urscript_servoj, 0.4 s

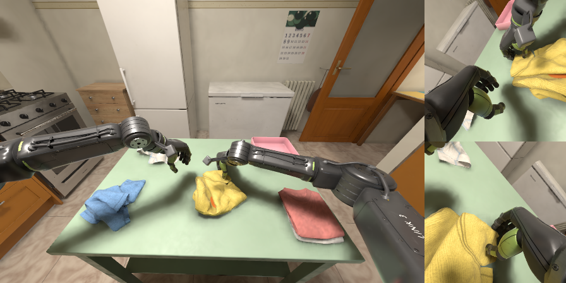R joints 80 26 -88 95 49 -67 60, 553 -30 822, 1 0 -100, 96 28 1, 36, tips 15 22 124, 21 72 126, 4 73 126, -13 73 121, -27 75 109. L joints 99 51 -95 113 77 -58 34, 490 131 921, 0 0 -100, -83 56 0, 36, tips 15 -21 124, 21 -73 125, 4 -72 125, -13 -73 122, -28 -75 109. Torso joints 322. Base. Camera 111 3 1307, 81 2 -58, 2 -100 0
servoj([1.3914, 0.4578, -1.5346, 1.6577, 0.8519, -1.1611, 1.0387]) # right
rq_move(160) # right
set_thumb([0.015, 0.022, 0.124]) # right
set_index([0.021, 0.072, 0.126]) # right
set_middle([0.004, 0.073, 0.126]) # right
set_ring([-0.013, 0.073, 0.121]) # right
set_little([-0.027, 0.075, 0.109]) # right
servoj([1.7347, 0.8835, -1.6528, 1.9731, 1.3371, -1.0084, 0.5916]) # left
rq_move(159) # left
set_thumb([0.015, -0.021, 0.124]) # left
set_index([0.021, -0.073, 0.125]) # left
set_middle([0.004, -0.072, 0.125]) # left
set_ring([-0.013, -0.073, 0.122]) # left
set_little([-0.028, -0.075, 0.109]) # left
set_torso([0.322])
set_base([0.000, 0.000, 0.0000])

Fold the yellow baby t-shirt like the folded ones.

servoj([1.3817, 0.4563, -1.5379, 1.6523, 0.8419, -1.1535, 1.0403]) # right
set_thumb([0.015, 0.021, 0.124]) # right
rq_move(158) # left
set_base([0.000, 0.000, -0.0001])
